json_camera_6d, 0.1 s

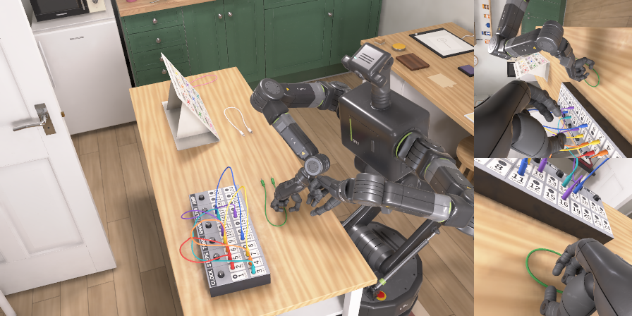R 175 192 1638, 6 81 58, -100 2 8, 8, tips 18 31 106, 18 63 108, 6 43 74, -10 40 66, -22 39 60. L 217 138 1303, -59 62 51, -1 63 -77, 24, tips 15 -27 124, 24 -66 125, 6 -66 125, -10 -41 66, -21 -39 59. Base. Camera 1213, -6 -77 -63
{"right": {"position": [0.175, 0.192, 1.638], "rotation": [-0.051, 0.580, -0.813, -0.997, 0.023, 0.079], "gripper": 0.008, "thumb": [0.018, 0.031, 0.106], "index": [0.018, 0.063, 0.108], "middle": [0.006, 0.043, 0.074], "ring": [-0.010, 0.040, 0.066], "little": [-0.022, 0.039, 0.060]}, "left": {"position": [0.217, 0.138, 1.303], "rotation": [0.804, 0.465, 0.371, -0.010, 0.634, -0.773], "gripper": 0.024, "thumb": [0.015, -0.027, 0.124], "index": [0.024, -0.066, 0.125], "middle": [0.006, -0.066, 0.125], "ring": [-0.010, -0.041, 0.066], "little": [-0.021, -0.039, 0.059]}, "base": [0.000, 0.000, 0.000]}

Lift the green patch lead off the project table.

{"right": {"position": [0.175, 0.208, 1.651], "rotation": [-0.044, 0.580, -0.814, -0.997, 0.028, 0.073], "gripper": 0.007, "thumb": [0.018, 0.031, 0.106], "index": [0.018, 0.063, 0.108], "middle": [0.006, 0.044, 0.073], "ring": [-0.010, 0.040, 0.066], "little": [-0.021, 0.039, 0.059]}, "left": {"position": [0.217, 0.138, 1.303], "rotation": [0.803, 0.466, 0.372, -0.009, 0.634, -0.773], "gripper": 0.025, "thumb": [0.015, -0.027, 0.124], "index": [0.024, -0.066, 0.125], "middle": [0.006, -0.067, 0.126], "ring": [-0.010, -0.041, 0.066], "little": [-0.021, -0.039, 0.059]}, "base": [0.000, 0.000, 0.000]}
